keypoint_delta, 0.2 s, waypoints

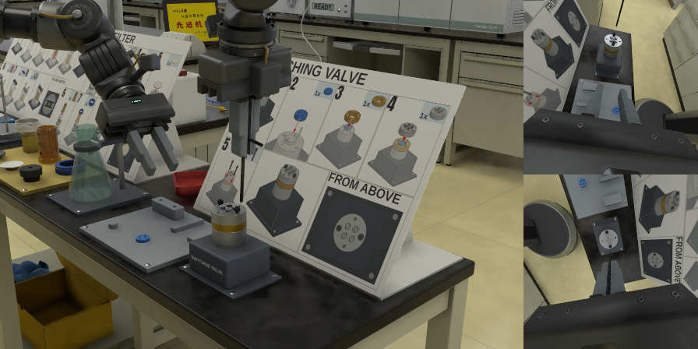R -22 223 785, -4 99 12, 74 -6 67, 3. L -153 298 941, 48 62 -62, -79 0 -61, 28. Base. Camera 423, 0 32 95, 100 0 0

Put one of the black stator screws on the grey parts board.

R511507470497495532493494521 L517494476495507501509507518 B500500500
